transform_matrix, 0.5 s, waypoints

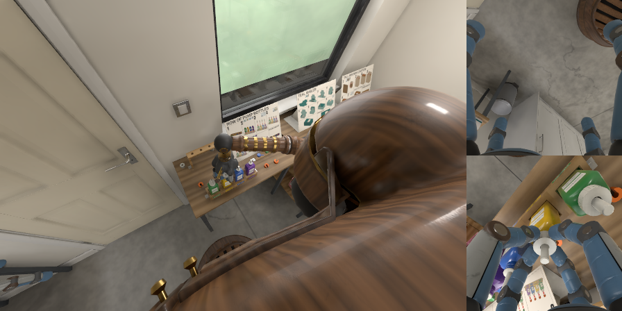R 453 -241 949, -1 1 -100, 99 -11 -1, 27, tips 0 -22 179, 23 -1 179, 0 25 179, -24 0 179. L 366 515 1194, 0 0 -100, 0 -100 0, 195, tips 0 110 179, 110 0 179, 0 -110 179, -110 0 179. Base. Head -35 55. Camera 93 -40 1738, 47 -33 -82, -57 -82 0
right matrix: 0.111 0.994 -0.008 0.453 0.994 -0.111 0.009 -0.241 0.008 -0.009 -1.000 0.949; gripper: 0.027; thumb: 0.000 -0.022 0.179; index: 0.023 -0.001 0.179; middle: 0.000 0.025 0.179; ring: -0.024 0.000 0.179
left matrix: 1.000 0.000 -0.001 0.366 0.000 -1.000 -0.002 0.515 -0.001 0.002 -1.000 1.194; gripper: 0.195; thumb: 0.000 0.110 0.179; index: 0.110 0.000 0.179; middle: 0.000 -0.110 0.179; ring: -0.110 0.000 0.179
base: 0.000 0.000 0.000
head: -0.607 0.963

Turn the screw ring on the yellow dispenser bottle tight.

right matrix: 0.630 0.776 -0.006 0.453 0.776 -0.630 0.005 -0.241 0.000 -0.008 -1.000 0.947; gripper: 0.011; thumb: 0.000 -0.008 0.172; index: 0.002 0.002 0.168; middle: -0.002 0.003 0.168; ring: -0.005 -0.001 0.169
left matrix: 1.000 0.001 -0.001 0.366 0.001 -1.000 -0.002 0.515 -0.001 0.002 -1.000 1.194
